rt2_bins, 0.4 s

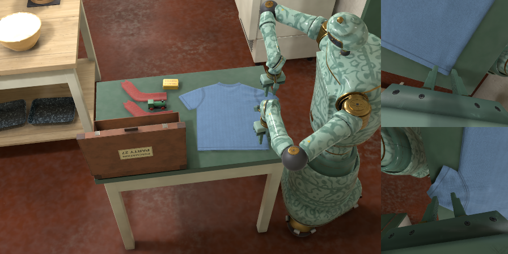R 338 -149 46, 0 -2 -100, 97 25 0, 31. L 394 144 44, 0 1 -100, -97 -26 0, 31. Base. Camera 687 1314 1542, 2 -64 -77, -100 -1 -2

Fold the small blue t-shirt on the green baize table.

0 126 128 117 129 126 95 183 129 131 117 128 129 94 183 128 128 128
